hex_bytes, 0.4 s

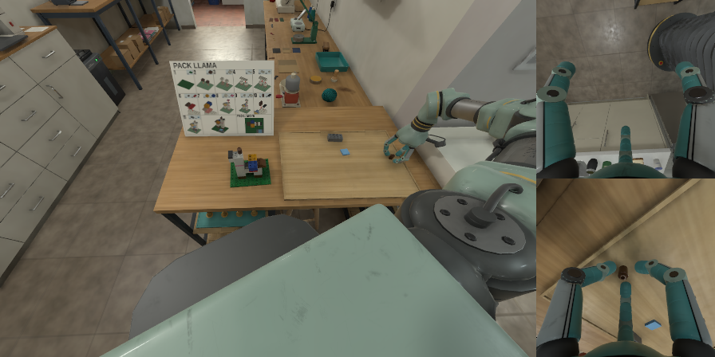R 526 564 494, 0 100 0, -90 0 -44, 32, tips 0 -24 146, 21 12 147, -20 12 146. L -521 270 -35, 0 100 0, 89 0 45, 142, tips 0 82 147, 71 -41 147, -71 -41 147. Base. Head -27 56. Camera 1437, 0 83 56, 100 0 0

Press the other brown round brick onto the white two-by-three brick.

7FB804804800800800C958008208007E87F580181A7F2800800800800800800800000800800800800800800800800800800800800800800
